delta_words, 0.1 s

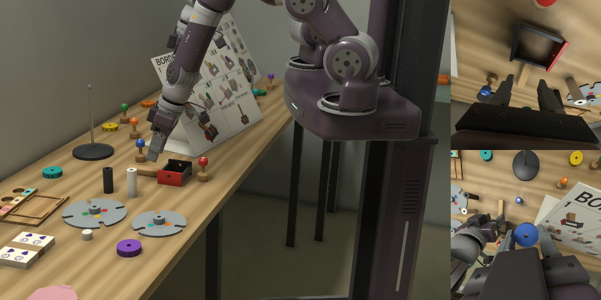R -124 413 1578, -28 96 -1, -3 0 100, 49. L -166 573 1451, -32 95 7, -16 2 -99, 50. Base. Camera 643, 1 36 93, 100 -2 0

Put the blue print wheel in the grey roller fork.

R left 1 close 4 L right 1 up 27 near 1 tipaway 2 ccw 9 tipright 2 B500500500
